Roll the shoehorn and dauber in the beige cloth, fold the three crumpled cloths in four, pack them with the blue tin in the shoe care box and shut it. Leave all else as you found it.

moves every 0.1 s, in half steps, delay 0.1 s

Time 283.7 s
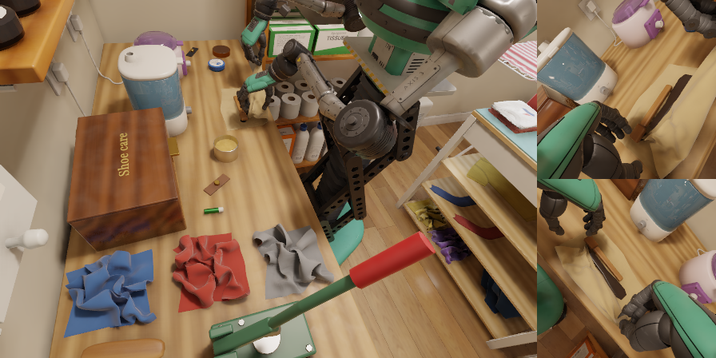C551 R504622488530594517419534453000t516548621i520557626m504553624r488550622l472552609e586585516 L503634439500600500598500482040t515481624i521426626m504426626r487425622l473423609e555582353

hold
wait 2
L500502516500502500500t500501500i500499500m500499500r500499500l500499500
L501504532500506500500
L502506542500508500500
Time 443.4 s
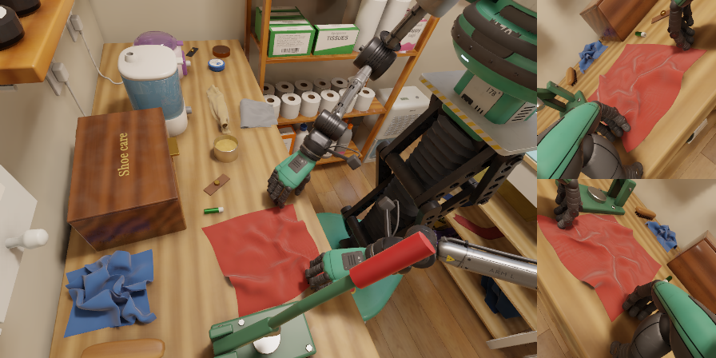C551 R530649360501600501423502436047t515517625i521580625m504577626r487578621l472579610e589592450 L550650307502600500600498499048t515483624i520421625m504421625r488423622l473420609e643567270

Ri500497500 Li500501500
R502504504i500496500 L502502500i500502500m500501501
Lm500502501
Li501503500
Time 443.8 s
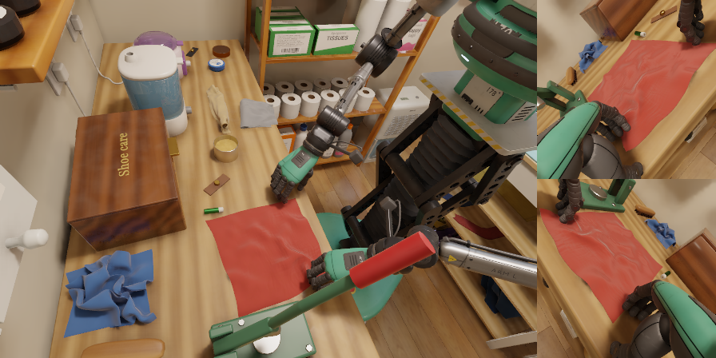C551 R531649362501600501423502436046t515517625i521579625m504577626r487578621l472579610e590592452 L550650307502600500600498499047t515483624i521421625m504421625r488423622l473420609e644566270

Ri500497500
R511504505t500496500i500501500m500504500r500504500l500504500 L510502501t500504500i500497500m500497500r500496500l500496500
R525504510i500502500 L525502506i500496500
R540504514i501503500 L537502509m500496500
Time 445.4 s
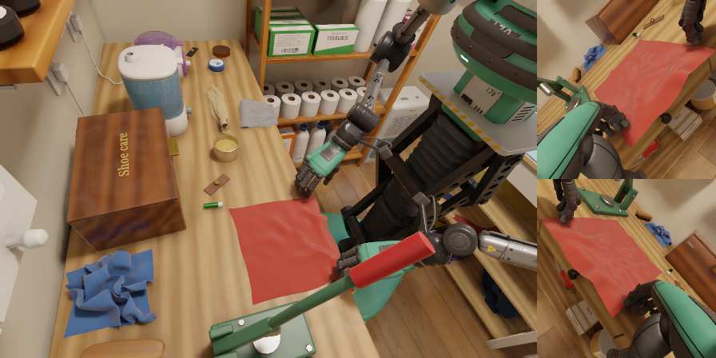C551 R549647367494600495420492440066t515507625i521588625m504588626r487588621l473590609e606592462 L568648311492600500600508500066t515493624i521413625m505412626r488412622l472410609e658560268

R507494493488512517500 L502492500500498520500
R507498487488512517500i501500500 L498498500500500520500r500499500
R506500483490512517500 L498500498500500520500e519510512
R507500487491510515500 L500502498500500516500
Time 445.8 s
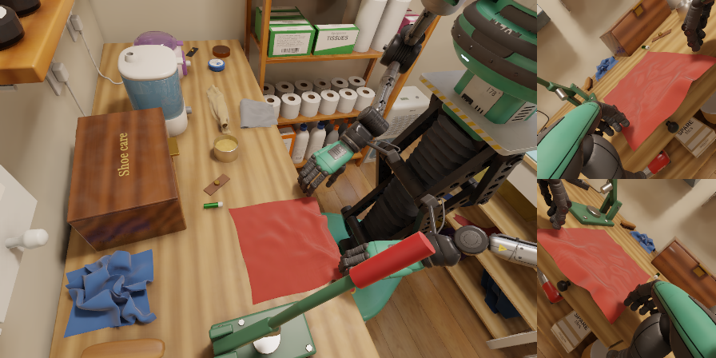C551 R550646365481597488417478448068t515505625i521588625m504589626r487588621l473590609e615593460 L567647311478598500598522501068t515495624i521412625m504411625r488412622l472410609e663562270

hold
R502500498
R498500500
hold
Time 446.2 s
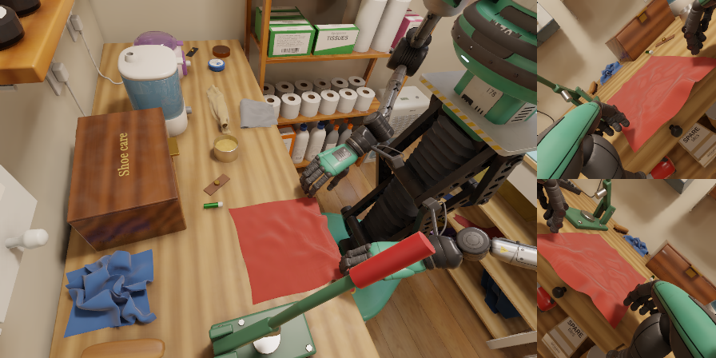C551 R550646364478596486417474451068t515505625i521588625m504589626r487588621l473590609e618594459 L567647311474597499597526501068t515495624i521412625m504411625r488412622l472410609e665562271

hold
hold
R497506494495504511500t500504500i500495500m500495500r500495500l500496501 L496506504499496512500t500495500i500505500m500505500r500505500l500504500
R495512488490506519500e531502483 L491512507500494522500t500491500i500504500m500502500l500504500
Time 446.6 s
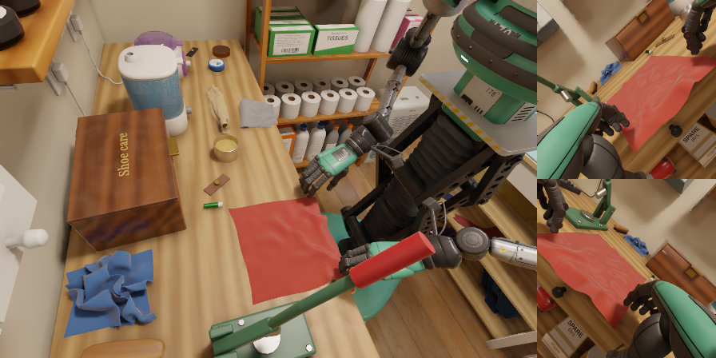C551 R549646364475596486417471452067t515506625i521587625m504588626r487588621l473589609e619594459 L567647311472596499596528502066t515494624i521413625m504412625r488412622l473412609e665563272

R499516486486508523500e540504474 L491516509499492528500t500497500i500502500r500502500l500500499
R499514486486508525500t500502500m500499500r500499500 L491514507499492530500t500496500i500502500m500501500r500501500l499498499
R498516484486508525500t500510499i499495500m500497499 L491516507499492528500t500501500i500501500m500503500l499497499
R494516482486508525500t500503500i500498500r500498500l500497500e515504470 L488516505499492528500t500499500i500503500r500503500l499496499
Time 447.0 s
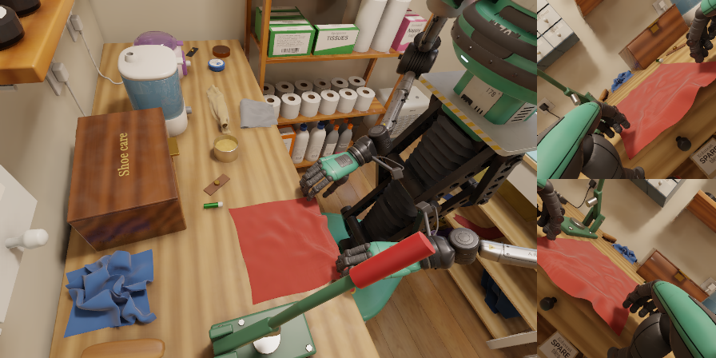C551 R548649361459589479421454460057t515511625i521583625m504583626r487584621l473586610e627594453 L564650312454589497589546507057t515488624i521417625m504415625r488416622l473417611e674574285

R484512481490504521500t500505500i500496500m500497500e486506481 L478512504496494524500t500498500i500501500m500500501l499499498
R472506483492502517500t499499500i500499500r500497500e463508489 L468508501498498518500t500492500i500504500m500501500r500503500l499500498
R467502487e465506491 L463502495t500499500i500501500m501500500l500499499
R471500493498500504500t500501500i500498500m499497500r500498500l500499500 L469500493t500494500i500504500m500503500r500503500l500503500
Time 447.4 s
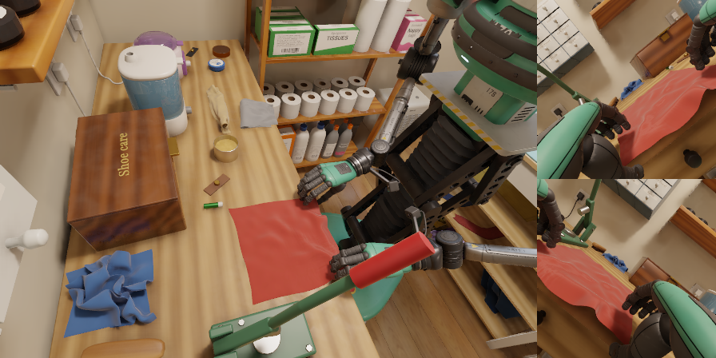C551 R544651357449582475426443465051t515514624i521580625m505581625r487581621l473583610e622596450 L558652312443582494582557508051t515484624i521419625m504416625r488419622l472416609e672580292

Rt500503500m500499500r500497500l500497500 L485498495500500502500t500501500i500502500l500503500
R498496500t501510499i500495499m500498499r500494500l500493500 L500496498t500497500i500505500m500505500r500505500l500504500
R506496503t500503500i500497500m500496500r500496500l500498500 L508496501498500502500t500499500m500505500l500503500
R506496503498500502500t500506500i500496500m500497500r500494500l500494500 L508496501t500496500i500505500m500505500r500505500l500504500
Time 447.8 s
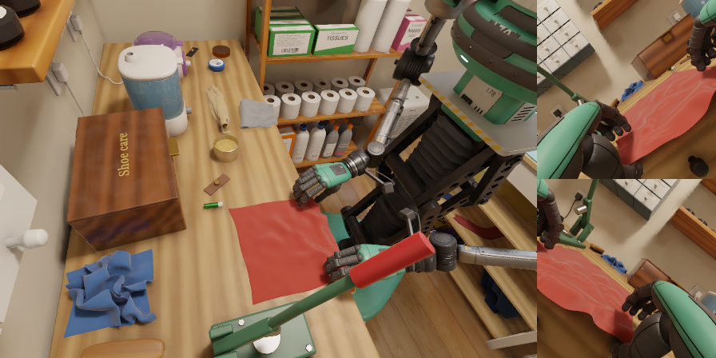C551 R542650357448582475426442465041t516520624i521575625m504578625r487576621l473578610e621596449 L557651312442582494581558508045t515483624i521424625m504421625r488423622l473420609e671580291

R506498503t501513497i500492499m500494499r500495500l500495500 L506496501m500505500l500504500
R504498502t501517497i500490499m500494499r500495500l500494500 L504496500500500502500t500497500m500501500r500505500l500506500
R506496501t499498500i500499500m500499500r500499500l500501500 L504496500t501488498i500507499m500503499r500505500l500506500
R504494502500500502500t499492502i500499501m500497501r500497500l500497500 L506498501t500497500i500505500m500505500l500503500
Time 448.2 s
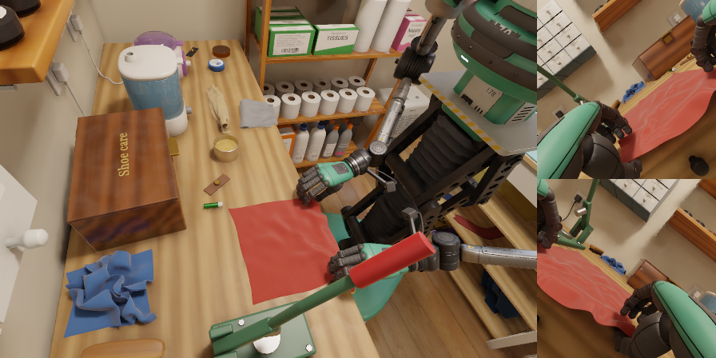C551 R543650358448581474427442465025t516529623i521567624m504572624r487571621l473573610e622595450 L558651312442581494581559508036t515477624i521428625m504425625r488429622l473427609e672579291

R504496504m500497501 L506498501t500497500l500503500
R506498503498500502500i500497501r500495500 L506498501500500502500t499499501i500503500m500504500r500504500l500504500
Rt500499500i500497500m500495500r500497500l500496500 L506496499i500503500m500505500
R504498502500500500500t500508498i500497499m500499499r500495500l500495500 L506498501t500497500m500501500r500505500l500505500
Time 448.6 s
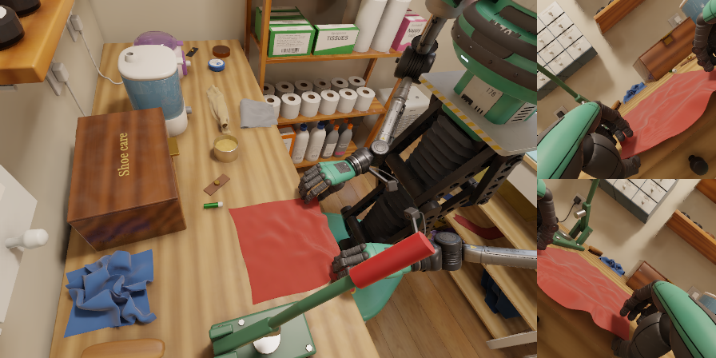C551 R544649358446580474428440465031t515521625i521567626m504568625r487567621l473570610e622595451 L559650312441580494580559508026t515473624i521434625m504431625r488433622l473431609e673579291

R504498504t500503500i500497500m500498500r500498500l500498500 L504498500t501488497i500507499m500504499r500505500l500505500
R504498504t500507500i500496500m500495500r500495500l500495500 L504498500t500496500i500503500m500504500
R504498502t500502501m500496501r500497500 L504498500t500498500i500504500r500503500l500503500
R504498502t500506500i500495500m500495500r500495500l500494500 L504498502500500498500t499501502i500503501m500504501r500504500l500504500
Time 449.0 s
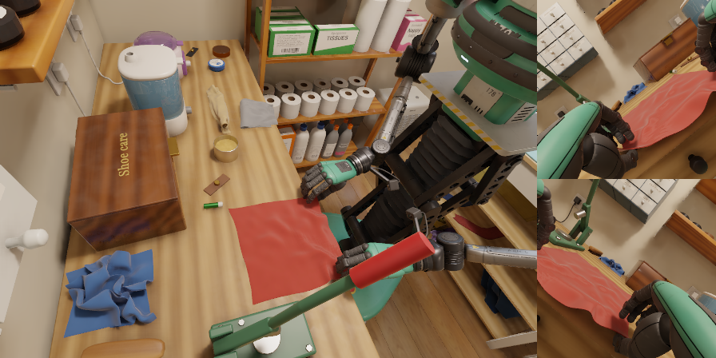C551 R545649359447581474427441465020t515528624i521562625m504564625r487562621l473564610e623595452 L560650312441580494580559508015t515467624i521438625m504436625r488438622l473436609e673578290

R504498502i500496500m500495500 L504498502t500498500m500505500r500503500
R504498502t500505500i500495500m500494500r500495500l500495500 L504498502t500497500i500505500m500505500r500505500l500505500
R504498502t500504500i500495500m500495500r500495500l500494500 L504498500t500495500i500506500m500505500r500505500l500506500
R504498502t500504500i500495500m500494500r500495500l500494500 L504498500i500506500m500505500r500505500l500506500
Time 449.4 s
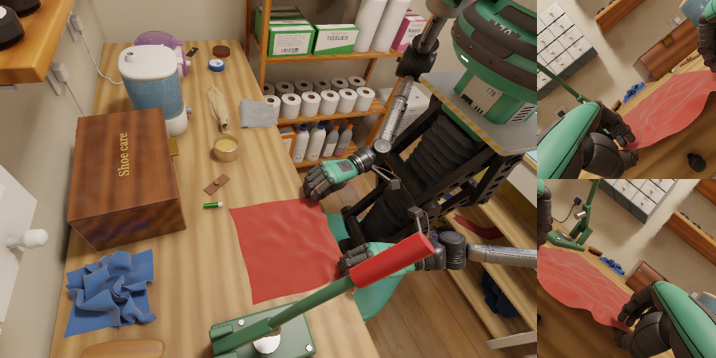C551 R546649359447581474427441465009t515533624i521557626m504558626r487557622l473558610e623595452 L561649312442581494580559508007t515465624i521443626m504441625r488443622l472442610e674578290

R502498502500500498500t500504500i500495500m500494500r500495500l500494499 L504498500t500496500i500506500m500505500r500506500l500506500
Rt500504500i500494500m500494500r500495500l500494499 Lt500495500i500506499m500505500r500506500l500506500
Rt500504500i500494499m500494499r500495500l500494500 Lt500495500i500506499m500505500r500506500l500506500
Rt500505500i500494499m500494500r500495500 Lt500494500m500506500
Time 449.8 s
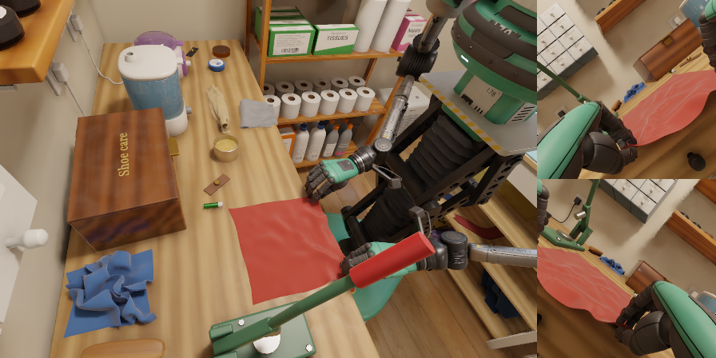C551 R546649359447581474427441465000t515537625i521551626m504551626r487551622l472551609e624595453 L562649312442581494580559508000t515462625i522448626m504447626r488451622l472449610e674577290

Rt500506500 Lt500492499i499506498m500506499
Rt500507500 Li499504498m500501499
Rt500510497i499495498m500497498 Lt502483494i498510496m500504497
Rt502521492i498489495m500494496 Lt503473488i498516494m501508496r500501500
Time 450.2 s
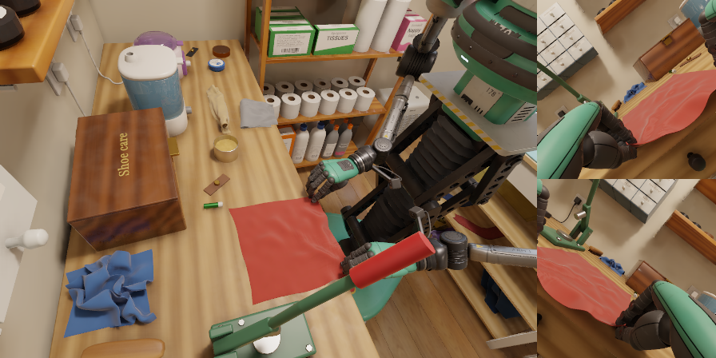C551 R546649359447581474427441465000t515537626i521550625m504548626r487547622l472549610e624595453 L562649312442581494580559508000t514460626i521448626m504448626r488452622l472451610e674577290

Rt504531486i498484493m501492495 Lt504468485i498520492m501510495
Rt504534484i498483492m501492495 Lt504469485
hold
Rt504532485
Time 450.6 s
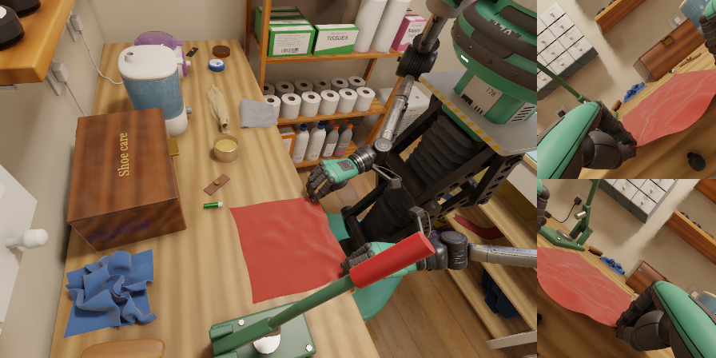C551 R546649359447581474427441465000t513540625i522548625m503547625r487547622l472549610e624595453 L562649312442581494581559508000t514459625i521450625m504450626r488453622l472451610e674577290

hold
hold
R494478505503498488500 L497478494503502488500
R489456509506494477500e508494517 L493452493508506477500e502464460
R485438511507494473500e491494527 L490434497508508475500e481446429
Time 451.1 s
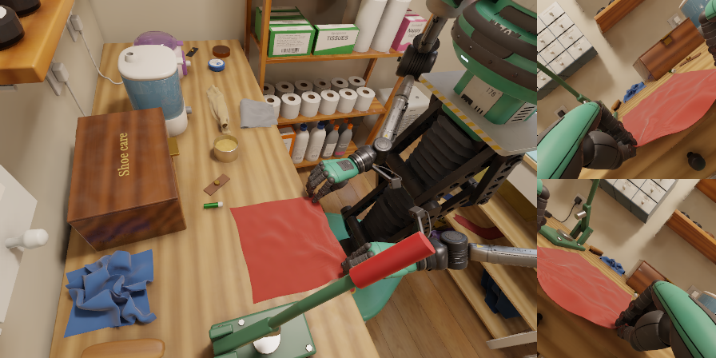C551 R546646360452584475424445464000t513540625i522547625m503547625r487547622l472548610e625594454 L561647311446584495583555508000t514459625i521450625m504450626r488453622l472452610e675574287

R485438513510496477500e469496531 L488438505506504477500
R483440514510498481500e460498526 L487442507504500478500
R484442518510500481500e456498522 L487442509502500478500
R482436524510500479500e452496519 L485436515502500476500
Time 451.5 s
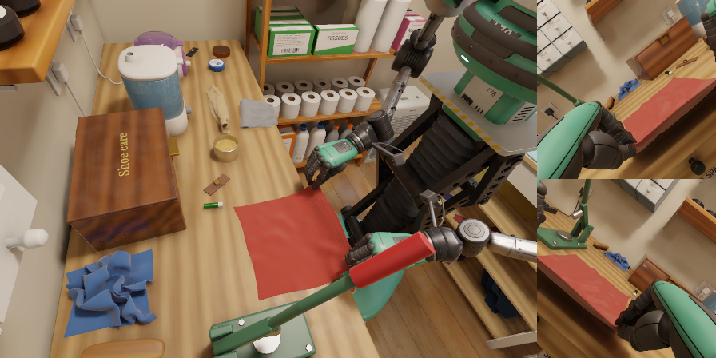C551 R543634362465591479418459459000t513541624i522548625m502547625r487547622l472548610e618594459 L559635312459591500591541508000t514458625i521450626m504450626r488453622l472452610e667564273

R481430532514500475500e445496517 L484430526503500472500
R480424540515500472500e441496510 L483424532503498468500
R478424542515500470500e438496502 L481424534503500466500
R480424546515502470500e441496496 L484424540503500466500
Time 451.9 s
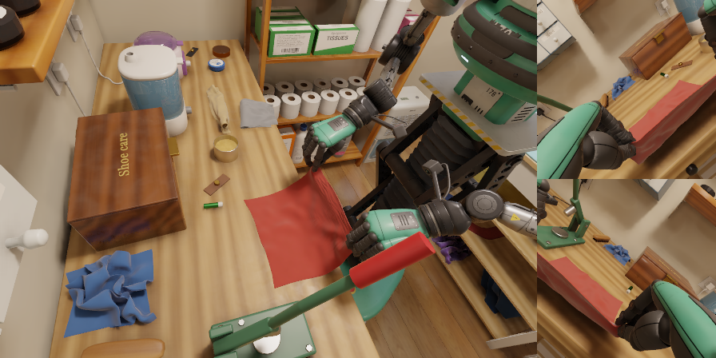C551 R541620368482597486413478456000t513541624i522548625m502548625r487547622l472548610e607593461 L557621318477597502597522508000t515458625i521449626m504449626r488453622l472452610e656560267

R483424550515502470500 L486424546503500468500
R487426553515502472500 L489426549503500468500
R487426555515500472500 L491426551501500470500
R497428555515500472500 L499426550501500470500
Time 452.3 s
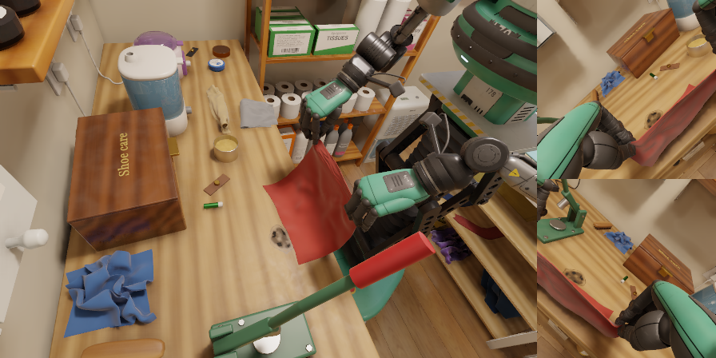C551 R539605378501600496411499455000t513541624i522549625m502548626r487547622l472548610e597592459 L555606327499600504600500508000t515457624i521449626m504449626r488453622l472452610e641567270

R509430551514500475500 L511428547501498472500e412516523
R518460538510502481500 L519458534502498480500
R522498524507502489500 L526498518501498488500
R519518512 L521518506
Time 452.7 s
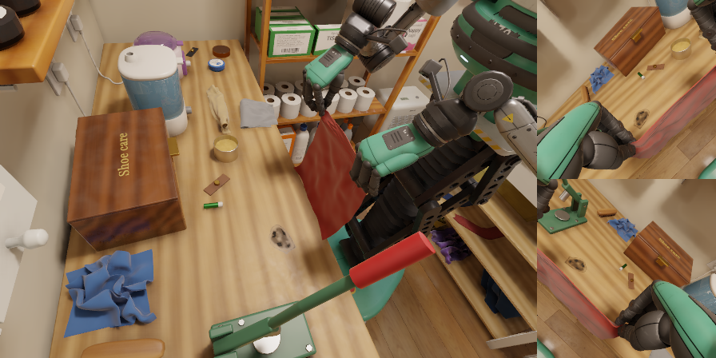C551 R542595387516599503412515455000t513542624i522549625m502548626r487547622l472548610e592591457 L558595336515599504598484507000t515457624i521449626m504449626r488453622l472452610e630569274

R511512505 L510512499
hold
hold
hold
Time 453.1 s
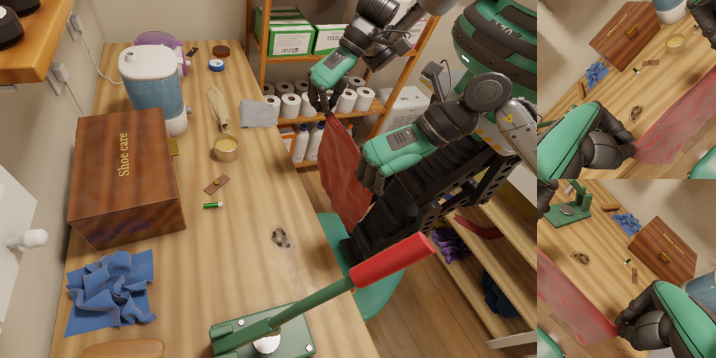C551 R545597387517599504412517455000t513542624i522549625m502548626r487547622l472548610e593591458 L561597337517598505598483507000t515457624i521449626m504449626r488453622l472452610e631570274

hold
hold
hold
hold
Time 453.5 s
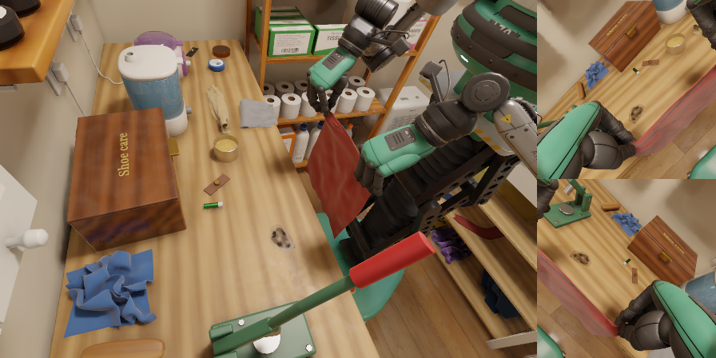C551 R544597387517599504412517455000t513542624i522549625m502548626r487547622l472548610e593591458 L561597337517598505598483507000t515457624i521449626m504449626r488453622l472452610e631570274

hold
hold
R492540501500502502500 L494538499500498504500
R486574497499502506500 L485572495499498508500
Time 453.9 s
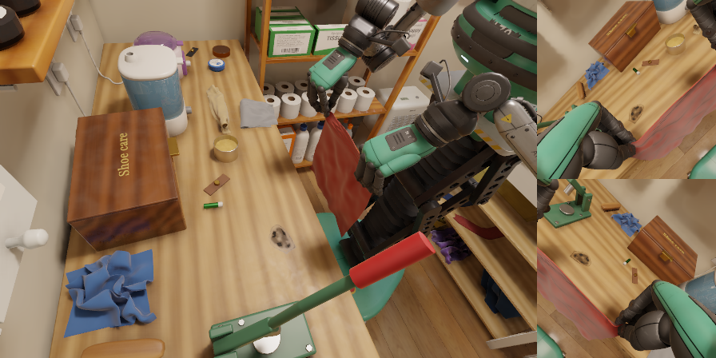C551 R544597387517599504412517455000t513542624i522549625m502548626r487547622l472548610e594591459 L560598337517598505598483507000t515457624i521449626m504449626r488453622l472452610e632570274

R463586491495502511500 L463584488499498512500
R434572484493502515500 L434570480499498514500
R412560478493502515500 L411558474500498516500
R401552475493502515500 L403550471500498516500
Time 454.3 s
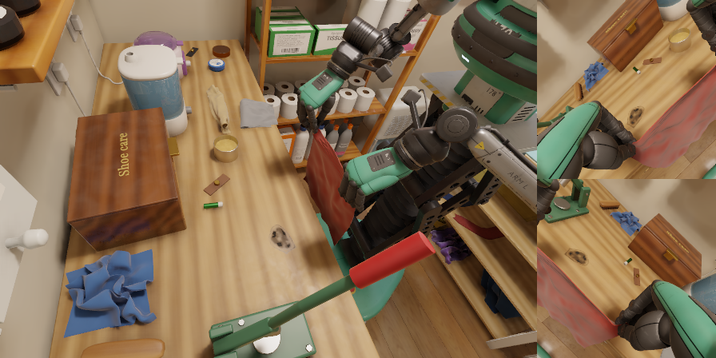C551 R536612384510600501412509454000t513542624i522549625m502548626r487547622l472548610e596591460 L552612335510599504599490508000t515457624i521449626m504449626r488453622l472452610e633573276

R399546475491502515500 L401544469498498516500
R401542475493502515500 L403540469498498518500
R403538477493502515500 L403536469500498516500
R403538475495502513500 L405536469499498514500e456508522
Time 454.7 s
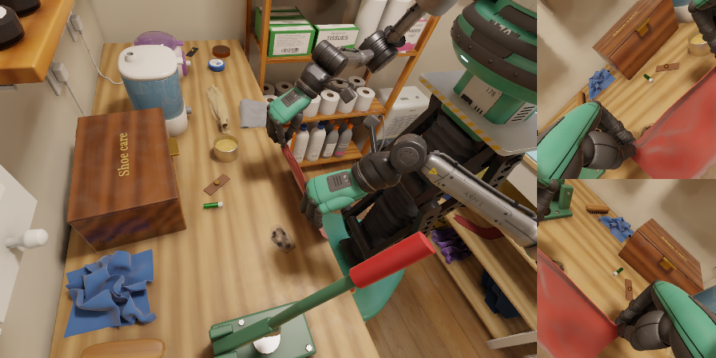C551 R516620379502600497411500454000t513542624i522549625m502548626r487547622l472548610e589591454 L532621329500600503600500508000t515457624i521449626m504449626r488453622l472452610e627576281

R401538475 L401534469
R401534475498502504500 L401534469
R405528477 L405528471
R418522482 L419520476
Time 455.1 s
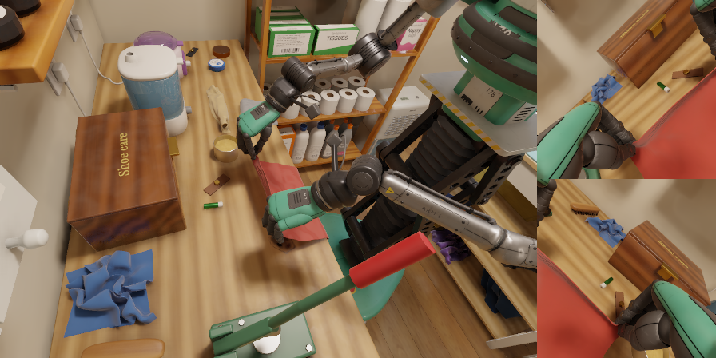C551 R497627373498600494411496454000t513542624i522549625m502548625r487547622l472548610e579589445 L513628324496600503600504508000t515457624i521449626m504449626r488453622l472452610e615576287

R463506493500502500500 L465506489500498500500
R513492507502502500500 L512490503
R550486517502502498500 L551484513500500498500
R566486522504502496500 L568486518502500496500
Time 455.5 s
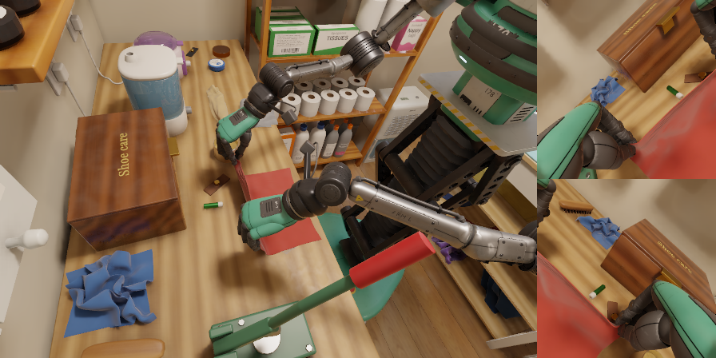C551 R492628372499600495411497455000t513542624i522549625m502548625r487547622l472548610e578588444 L508628323496600503600503508000t515457624i521449626m504449626r488453622l472452610e614576287

R571498523505500491500 L572498519501500492500
R570510521505500491500 L570510517501498488500e536500480
R566520520 L566520516499498494500
R558524519500502502500 L560522514500498502500
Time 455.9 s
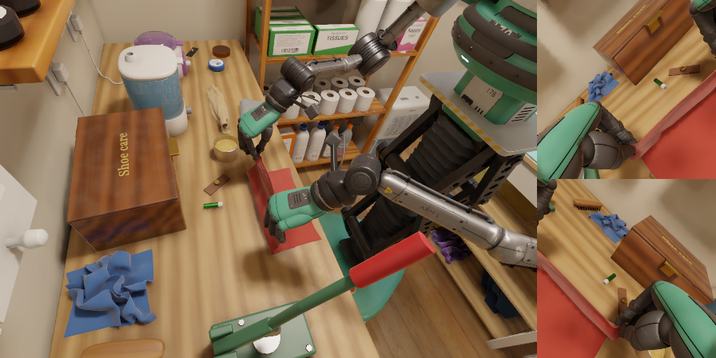C551 R507627376503600497411502455000t513542624i522549625m502548625r487547622l472548610e586591450 L523628327502600503600498508000t515457624i521449626m504449626r488453622l472452610e622576283

R538518514498502504500 L541516510500500504500
hold
L502502500
hold
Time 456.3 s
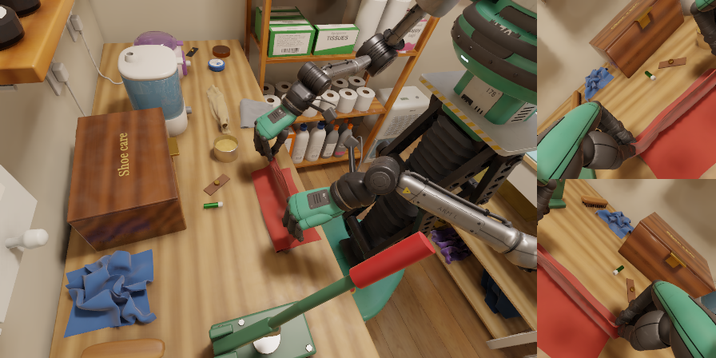C551 R514629378501600496411500455000t513542624i522549625m502548625r487547622l472548610e591592453 L530630328500600503600500508000t515457624i521449626m504449626r488453622l472452610e626577282

hold
hold
hold
R511508505499500508500 L510508501497498508500
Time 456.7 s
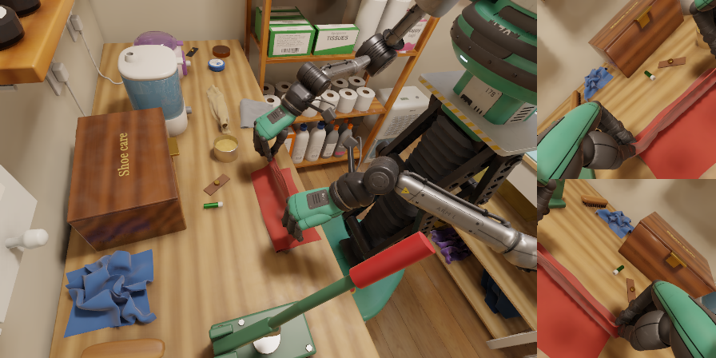C551 R513630378502600497411500455000t513542624i522549625m502548625r487547622l472548610e591592453 L529630328500600504600500508000t515457624i521449626m504449626r488453622l472452610e626577282

R519516508498500516500 L518516504494498517500
R527522511496502520500 L527522509494500519500
R529522511494502523500 L529522509494500521500
R535534513491502527500 L535532511495498529500
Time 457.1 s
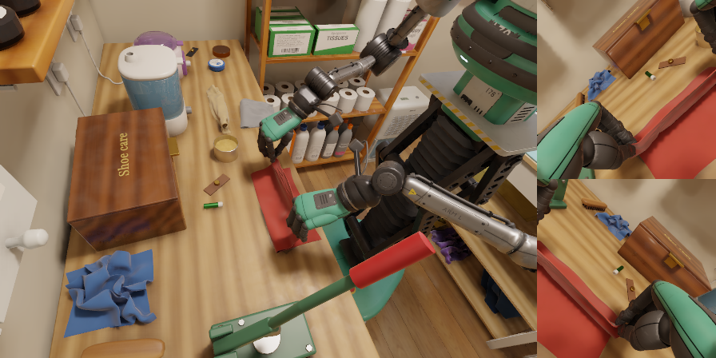C551 R517632379492599494411490455000t513542624i522549625m502548625r487547622l472548610e600593458 L533633330490600500599509508000t515457624i521449626m504450626r488453622l472452610e633579282

R540544514485500532500 L541544510495498537500
R540550514483500534500 L541550510496500539500
R535548513483500532500 L537548509497500536500
R529540509486500525500 L527540507499500528500
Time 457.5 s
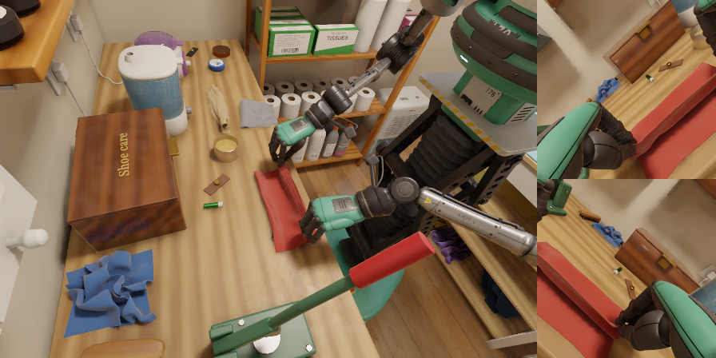C551 R523640382471595485415467458000t513542624i522549625m502548625r487547622l472548610e617593461 L539641332468595497594532508000t515457625i521450626m504450626r488453622l472452610e648583287

R521532506492500519500 L518532504498500520500
R510520503 L508520501
L504510500
R498502502500500500500
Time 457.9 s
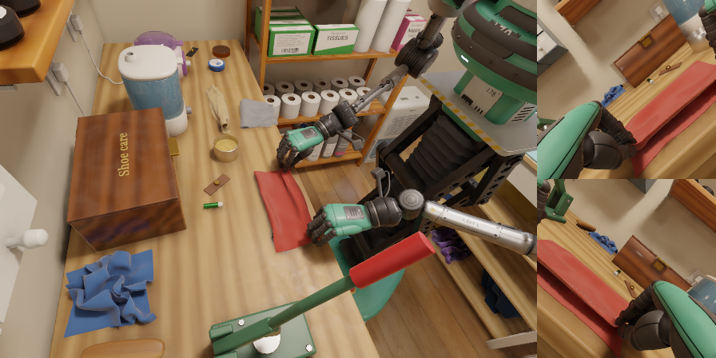C551 R527645382461590480420456460000t513542624i522549625m502548625r487547622l472548610e625593458 L542646333457590496590544507000t515457625i521450626m504450626r488453622l472452610e653586291

hold
hold
R500500500502500496500t505525488i497485493m502493496r500501500l500502500 L502500500502500496500t504474488i498515493m501507496r500498500l500498500
R502500502505500489500t503512494i498496497m501501498r500506500l499506500 L502500500501500490500t502488494i499505497m500500498r500493500l498493501
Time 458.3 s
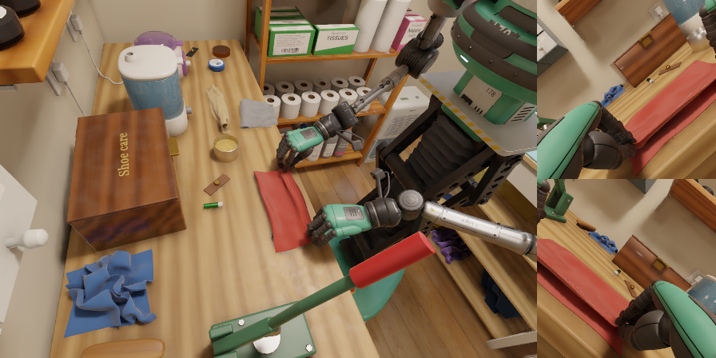C551 R526646383461590480420456460000t513542624i522549625m502548625r487547622l472549610e625593458 L543646333457590496590543507000t515457625i521450626m504450626r488453622l472451610e653585291

R500500502507500487500t502497499i499507500m501509500r500508500l499511500 L502500500501500486500t500503498i499494499m500493499r500488500l501491500
R500500502507500485500t502499500i500503500m501504500r500504500l500505500e464496522 L500498500500500484500t499502500i497498500m500499500r500496500l500495500
R502500502509500485500t502493501i500507499m501508500r500507500l500506500 L502498500502500482500t500509501i498495499m500494500r500494500l499493500
R504498502508500483500t502487501i499512499m501510500r500509500l499509500 L504498502502500482500t500514501i498490499m500491500r500492500l501494499
